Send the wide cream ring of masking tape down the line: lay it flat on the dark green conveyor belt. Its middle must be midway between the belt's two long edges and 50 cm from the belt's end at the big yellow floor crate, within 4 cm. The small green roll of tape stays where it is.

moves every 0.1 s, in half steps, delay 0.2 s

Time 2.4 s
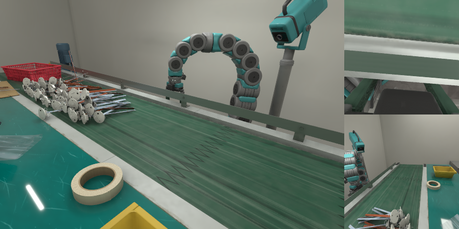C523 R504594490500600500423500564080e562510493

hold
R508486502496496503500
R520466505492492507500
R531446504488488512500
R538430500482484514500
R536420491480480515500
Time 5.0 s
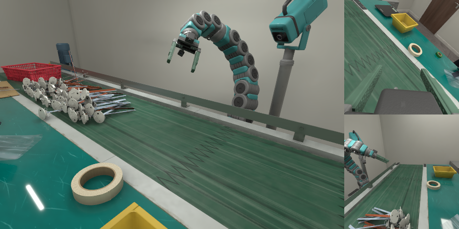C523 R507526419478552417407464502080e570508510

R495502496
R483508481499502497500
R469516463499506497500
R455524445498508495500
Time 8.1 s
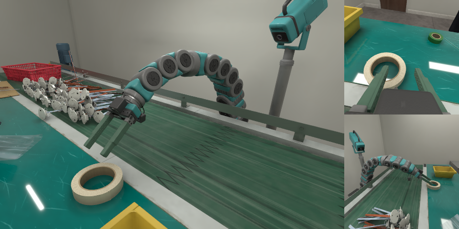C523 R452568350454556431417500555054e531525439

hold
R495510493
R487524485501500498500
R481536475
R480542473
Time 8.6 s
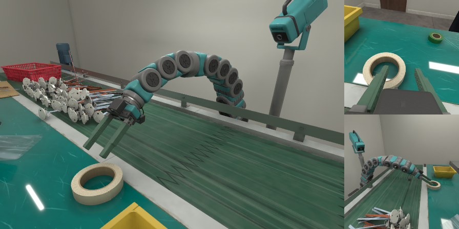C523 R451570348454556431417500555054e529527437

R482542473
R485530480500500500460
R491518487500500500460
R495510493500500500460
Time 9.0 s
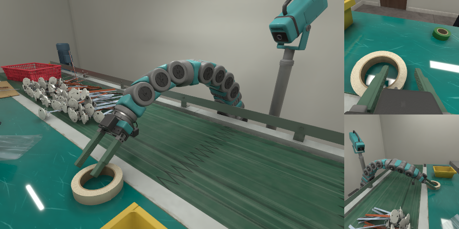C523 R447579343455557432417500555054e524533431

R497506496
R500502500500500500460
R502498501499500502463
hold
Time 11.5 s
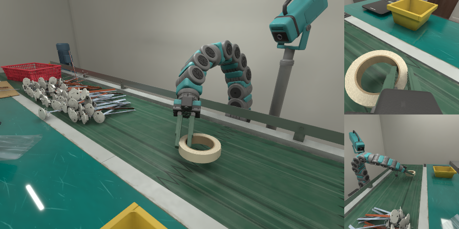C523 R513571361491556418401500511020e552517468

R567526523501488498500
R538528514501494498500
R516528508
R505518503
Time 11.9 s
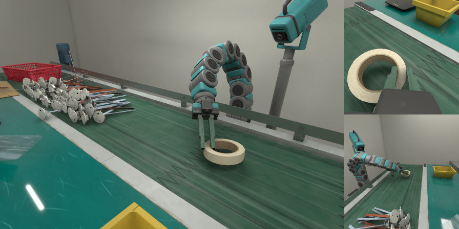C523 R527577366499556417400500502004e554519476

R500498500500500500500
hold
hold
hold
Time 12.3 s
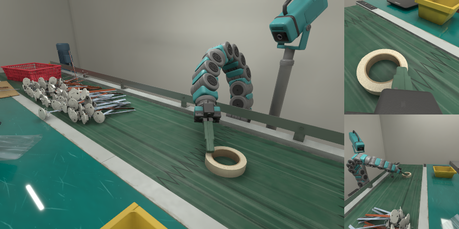C523 R528578366499556417400500502000e554520476

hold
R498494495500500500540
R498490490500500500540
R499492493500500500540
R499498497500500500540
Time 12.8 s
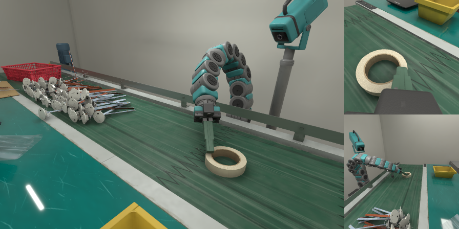C523 R528577365499556417400500502000e554519475

R498512490500500500540
R498524481500500500481
R499528479
R499524484
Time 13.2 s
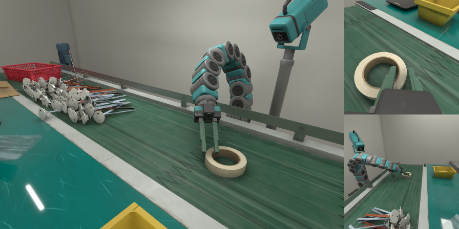C523 R527579362499556417400500502033e553520472

R499514493
hold
hold
hold
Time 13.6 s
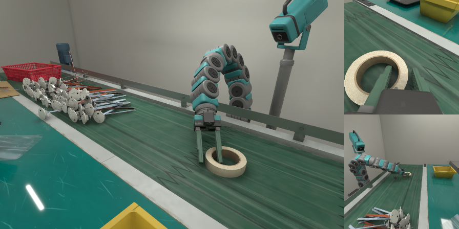C523 R527583359499556417400500501032e550522470

hold
R499490506
R500484513
R501488525
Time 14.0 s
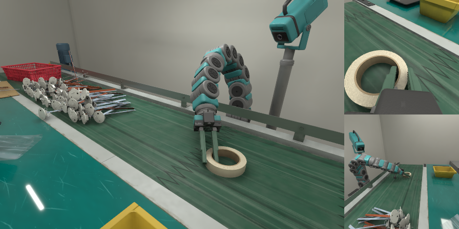C523 R527583359499556417400500502021e551521470

R503496530
R503504526
R503512517500500500515
R503508508
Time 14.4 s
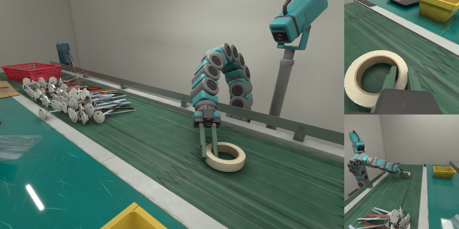C523 R528581364499556417400500502021e552521475

hold
R501500503
hold
hold
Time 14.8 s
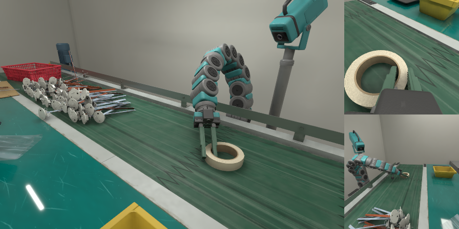C523 R528583366498556417400500502027e552522476

R499496502500500500540
R499480506500500500540
R501462512500500500536
R501442521
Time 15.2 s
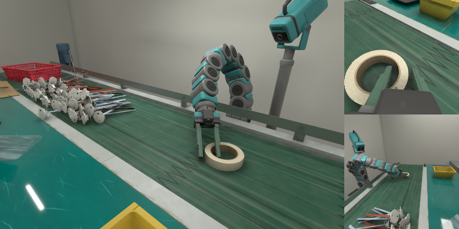C523 R528582366499556417400500502049e553521477

R501432525
R498428528
R501434530
R500442527
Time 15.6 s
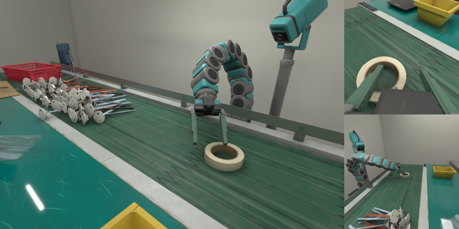C523 R528569370498556417400500502080e559515481

R500456522
R498478513
R500494504
hold
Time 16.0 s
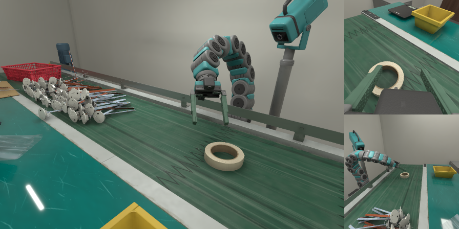C523 R528558376498556417400500502080e563512484

hold
hold
hold
R499500502
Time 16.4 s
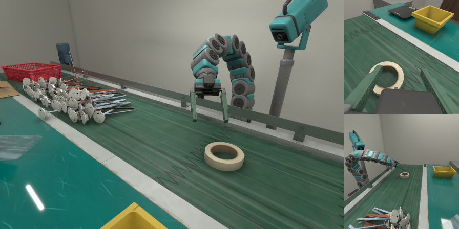C523 R528558376498556417400500502080e563512484

hold
R500500500
R500500500
hold
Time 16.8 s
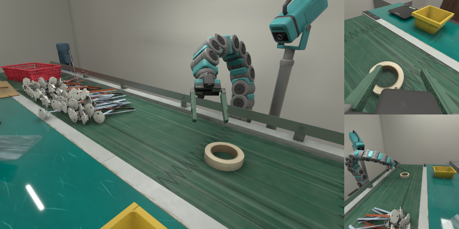C523 R528558376498556417400500502080e563512484

done
